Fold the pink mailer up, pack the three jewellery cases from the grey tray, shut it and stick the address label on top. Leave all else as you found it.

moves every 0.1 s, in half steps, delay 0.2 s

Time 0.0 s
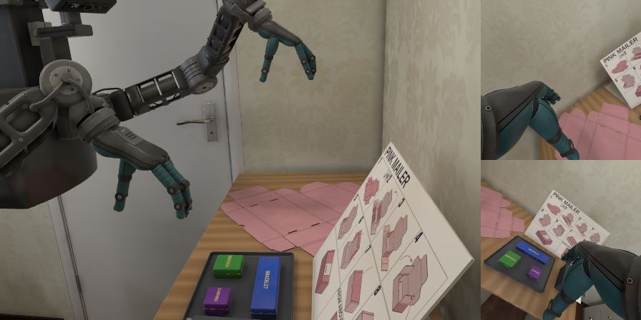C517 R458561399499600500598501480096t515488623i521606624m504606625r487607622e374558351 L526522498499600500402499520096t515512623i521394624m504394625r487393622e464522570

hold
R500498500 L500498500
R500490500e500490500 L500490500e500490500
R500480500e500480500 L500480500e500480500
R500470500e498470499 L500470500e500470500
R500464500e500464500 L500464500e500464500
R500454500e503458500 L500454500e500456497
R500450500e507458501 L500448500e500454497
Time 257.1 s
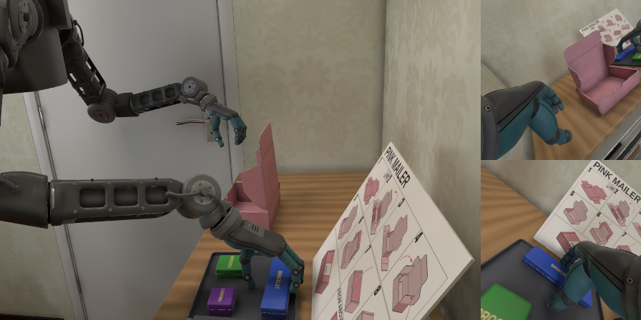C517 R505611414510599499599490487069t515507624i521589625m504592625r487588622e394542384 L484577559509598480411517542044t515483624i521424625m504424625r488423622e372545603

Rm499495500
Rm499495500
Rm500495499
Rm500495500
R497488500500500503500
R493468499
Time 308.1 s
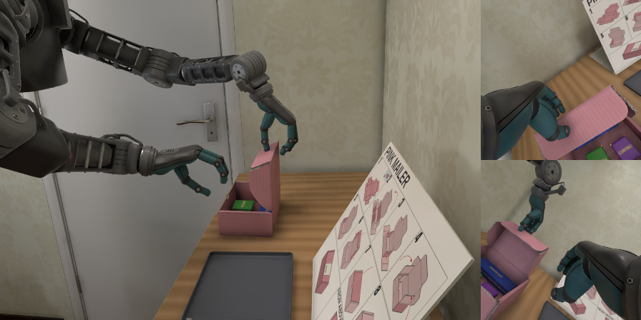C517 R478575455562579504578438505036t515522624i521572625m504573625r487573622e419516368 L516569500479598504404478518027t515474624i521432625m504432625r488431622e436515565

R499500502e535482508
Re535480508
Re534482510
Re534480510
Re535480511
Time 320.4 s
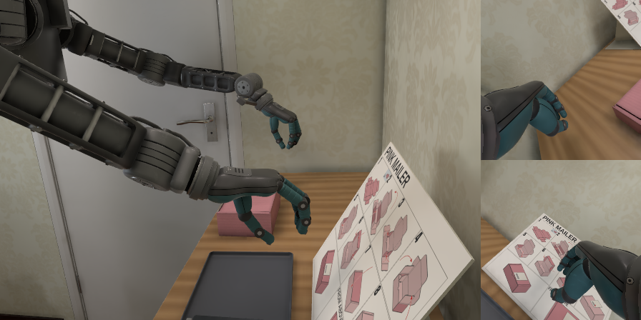C517 R509571388542591501591458503037t515521624i521573625m504573625r487574622e400482354 L528579547506600497409507540001t516459623i521446624m504441624r487441622e423516596

B453518441
Lt500503501 B453516441
B460512450
B473507466
hold
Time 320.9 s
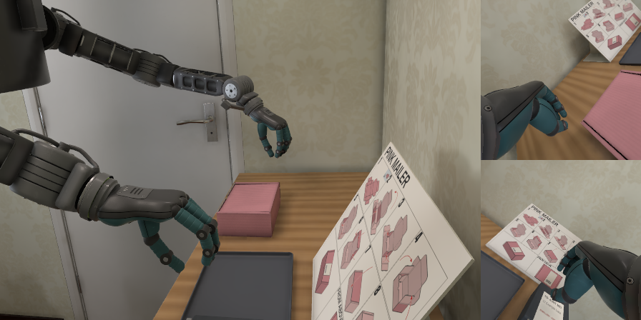C517 R466571368541591494590458487037t515521624i521573625m504573625r487574622e352482354 L514580521505600496417507556007t514464624i521443626m504442625r487441622e419516588

hold
hold
hold
hold
hold
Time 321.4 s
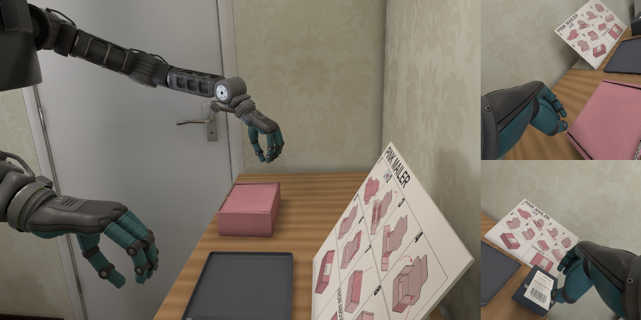C517 R457571364541591492589458483037t515521624i521573625m504573625r487574622e346482355 L511579516506600496420507559007t515464624i521443626m504442625r487441622e418516586

hold
hold
Re493504502
hold
Re490512502
Re489518504
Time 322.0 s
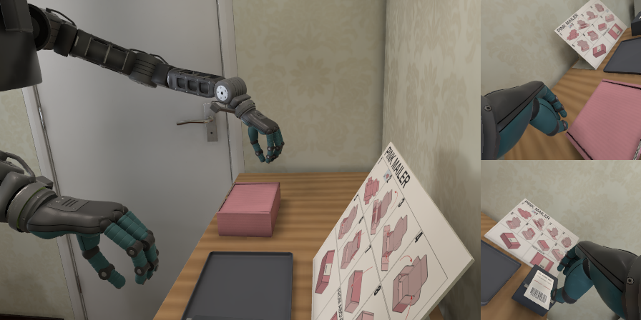C517 R457571364541591492589458483037t515521624i521573625m504573625r487574622e345483355 L510580516506600496420507559007t515464624i521443626m504442625r487441622e418516586

hold
Re487512503
R498500499e485516503
Re486520504
hold
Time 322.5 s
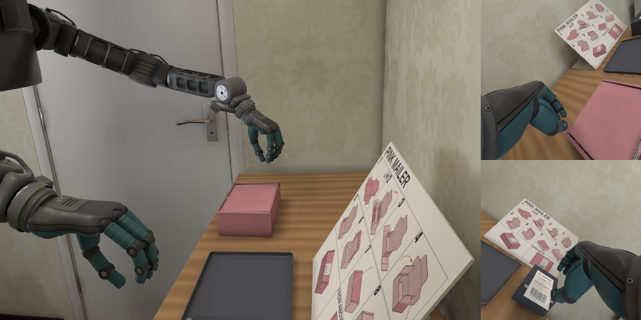C517 R456571364541591492589458483037t515521624i521573625m504573625r487574622e342486355 L510580516506600496420507559007t515464624i521443626m504442625r487441622e418516586

hold
hold
hold
R496514499498502490500
R491526498495502481500
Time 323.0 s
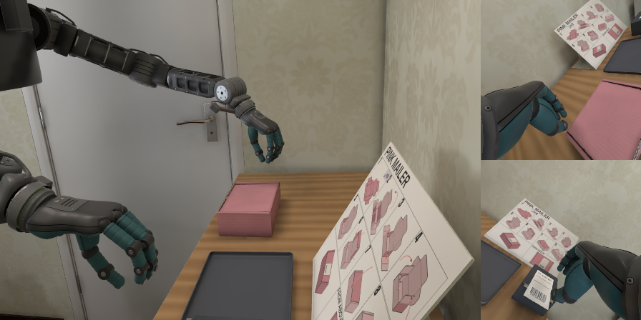C517 R456571364541591492589458483037t515521624i521573625m504573625r487574622e341488356 L510580516506600496420507559007t515464624i521443626m504442625r487441622e418516586

R487534503494500472500
R488540505495498468500
R485546506494498464500
R485550506493500461500e616520513
R485552506495500459500t500501500r500499500e609546522
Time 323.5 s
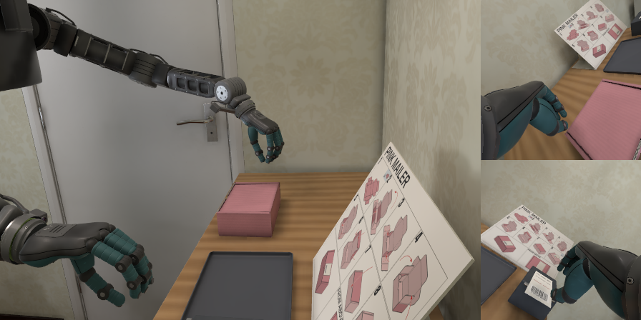C517 R454579364561578487577438486037t515521624i521573625m504573625r487574622e356485355 L510580516506600496420507559007t515464624i521443626m504442625r487441622e418516586

R491556505493500461500t500506499i500497500m500499500e597574533
R497560500493502461500t500501500i499500500m500501500r500498500e577596542
R507568498493502461500t500505499i500497499m500499500e561618555
R515572497494502464500t500501500i500498500m500497500r500497500e537628565
R527550496495502478500t500503500i500497500m500499500e510594547
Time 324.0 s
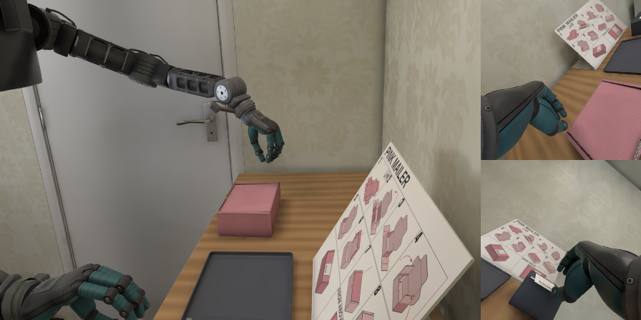C517 R454594364586548484547412491032t515524624i521571625m504573625r487572622e379504364 L510580516506600496420507559007t515464624i521443626m504442625r487441622e418516586

R538522492i500497501m500496501r500497500e491550524
R547502484t500502500i500499500m500499500e482524506
R544500487t501508498i500496499m500497499e483520504
R528502494t500501500i500498500m500499500r500499500e487516503
Rt500506499i500495499m500497500
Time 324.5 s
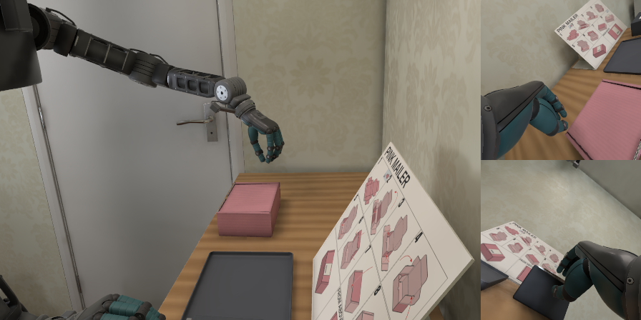C517 R463599362589542483541409492025t515528624i521568625m504569625r487568622e378519371 L510580516506600496420507559007t515464624i521443626m504442625r487441622e418516586

Rt500499501i500500501m499500500
Rt500506499i500497499m500498499r500495500
Rt500500501i500497500m500495500
Rt499501501i500496500m500496501r500495500
Rt499500501m500496501r500495500
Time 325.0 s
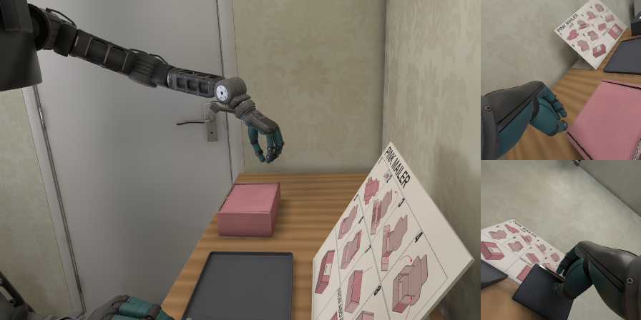C517 R465599362589543483542409492016t516533623i521563625m504566625r487564622e377520371 L510580516506600496420507559007t515464624i521443626m504442625r487441622e418516586

Rt500502500i500497500m500495500r500495500
Rt500504500i500496500m500494500r500495500
Rt500504500i500501500m500494500r500494500
Rm500500499r500499500
Rt500504500i500502500m500501499
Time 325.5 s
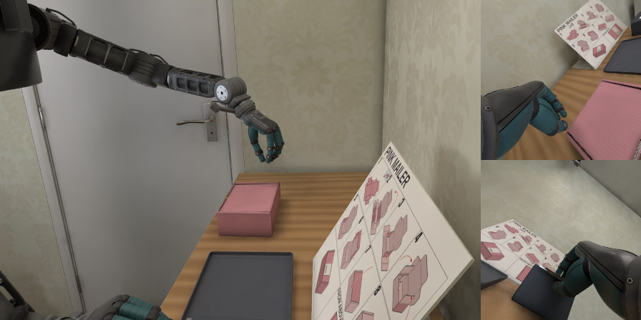C517 R465599362589542482542409492009t515535624i521560625m504560626r487558622e377520371 L510580516506600496420507559007t515464624i521443626m504442625r487441622e418516586

Rt500504500
Rt500504500
Rt500504500
R500500500t500502500i500499500r500498499
Rt500505498i500496499m500498499
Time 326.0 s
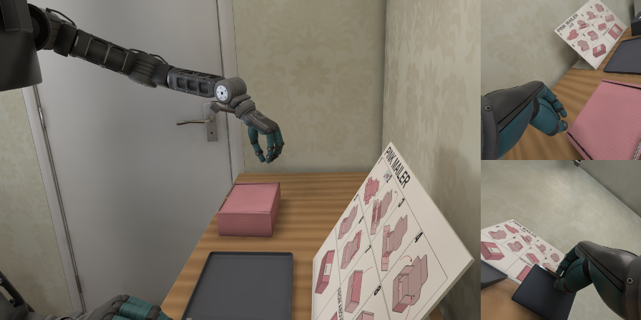C517 R465599362589542482542409492006t515541624i521562625m504561625r487559622e377520371 L510580516506600496420507559007t515464624i521443626m504442625r487441622e418516586

Rt501510496i500493498m500496499r501497499
Rt502514494i500491497m500495498r501497499
Rt501511495
Ri499492497m500495498r500497499
hold
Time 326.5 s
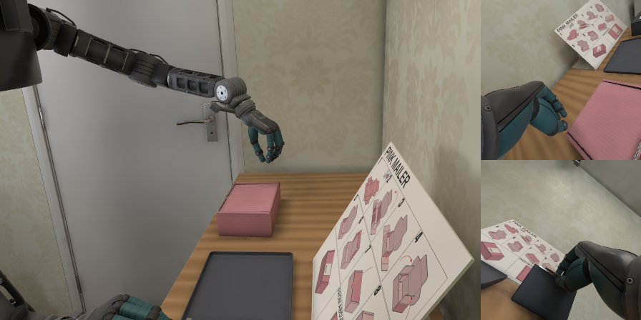C517 R465599362589542482542409492000t516546622i521559625m504560625r488558622e377520371 L510580516506600496420507559007t515464624i521443626m504442625r487441622e418516586

hold
R494486501i500493498
R489472501
R483464502
R479464503
R483460504
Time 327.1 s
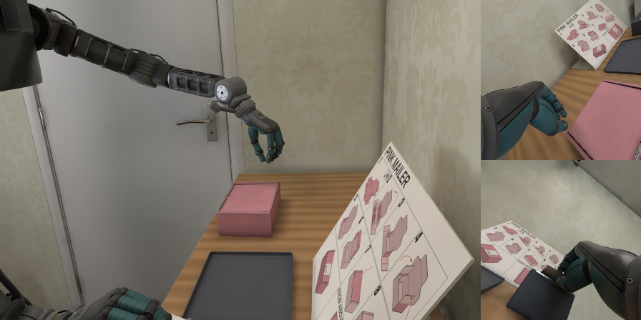C517 R463594362589543482542410492000t515547622i521557624m504558624r488556621e375515368 L510580516506600496420507559007t515464624i521443626m504442625r487441622e418516586

R485456506500500497500 L500500500
R487438510499500494500 L491500498
R492420522498500490500 L484500494500502500500
R496434551498500490500 L478500492
R501464587499502494500 L478500492500504500500
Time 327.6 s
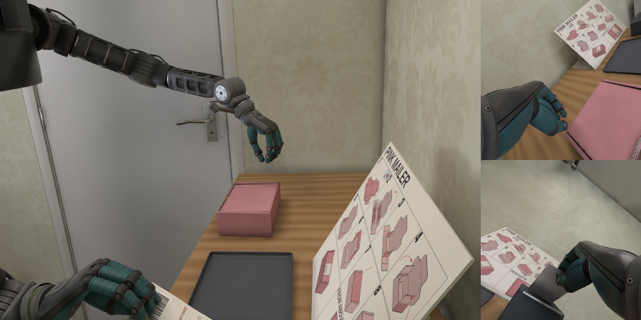C517 R459578366590539481538408493000t515547622i521558624m504558624r488555621e369505361 L508580515506600496420507560007t515464624i521443626m504442625r487441622e418516587

R505488608e521514509 L479500493
R506498609501502498500 L479500493
R505502608501502498500 L479500491500502500500
R503504609500504500500 L479500493
R505504610 L479500493500504500500
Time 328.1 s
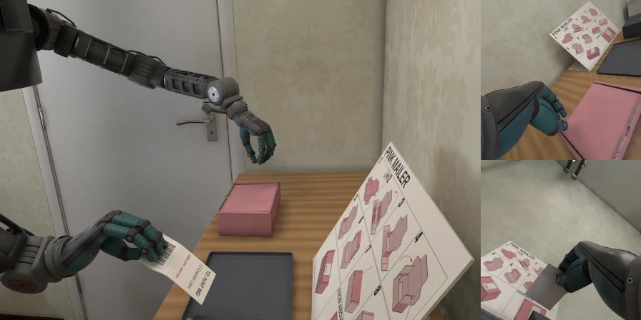C517 R460576392590538480537407491000t515547622i521558624m504558624r488555621e372508363 L503579513506600496421507562007t515464624i521443626m504442625r487441622e416517590

R506502609500502500500e536542535 L478500492
R505504608500502500500e538542539 L479500493
R505502608500502500500e538546545 L478500492500502500500
R505504608500502500500e536548548 L478500492
R505504608500502500500e536548553 L478500492500504500500
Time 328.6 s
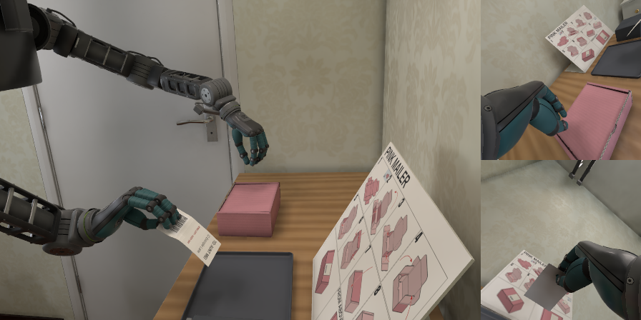C517 R462576417590537478536407491000t515547622i521558624m504558624r488555621e381519372 L498579511506600496423507563007t515464624i521443626m504442625r487441622e414518593

R506504609500502500500e536548561 L479500493
R506502609500504500500e535548565 L479500493
R505502608e532548571 L479500493500502500500
R505502608500502500500e520552573 L481500492500504500500
R505502608502502501500e509554577 L479498491
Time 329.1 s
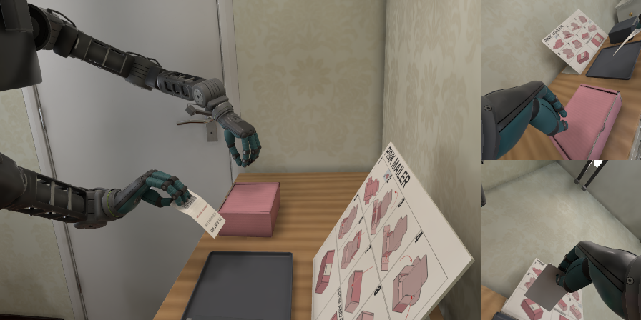C517 R463577445589537475536407490000t515547622i521558624m504558624r488555621e390531388 L493580509506600496424507565007t515464624i521443626m504442625r487441622e413519595

R503504609e507552583 L478500492500502500500
R505502608500502500500e498550587 L478500492500502500500
R506502606500502500500e500544591 L479500493
R505504595500502500500t501508497i499493497 L482500493499502502500
R503502581500502500500 L485502496500502500500
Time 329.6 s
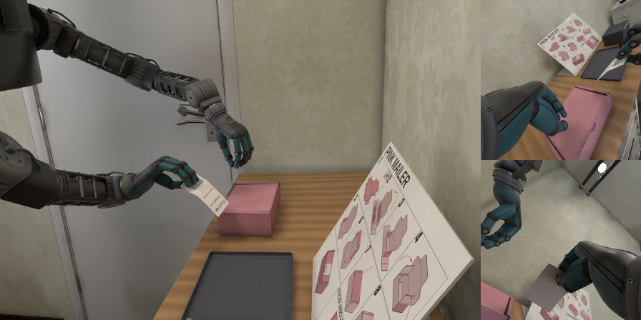C517 R464578472589537473536407489000t515547622i521558624m504558624r488555621e391544409 L487579507506600495425507566007t515464624i521443626m504442625r487441622e411519596

R503500557 L491500495500502500500
R501500537 L493500496
R500502518
R501500508 L498500499
R500500503
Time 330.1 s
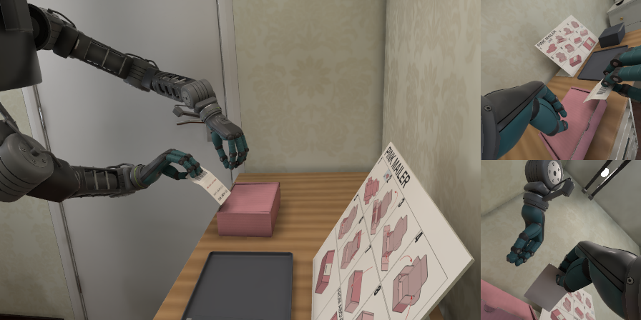C517 R465578486589537472535407489000t515547622i520557624m504558624r488555621e392547421 L485579506505600495426507567007t515464624i521443626m504442625r487441622e411520597

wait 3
R500500500
L501498498
hold
R502500501500502500500
hold
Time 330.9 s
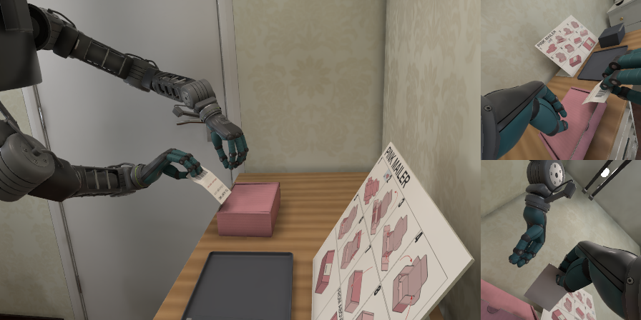C517 R465578486589537472535407489000t515547622i520557624m504558624r488555621e392547422 L485579506505600495426507567007t515464624i521443626m504442625r487441622e411520597

R500500500
B502500501
B510498506
B524495514
B539492523
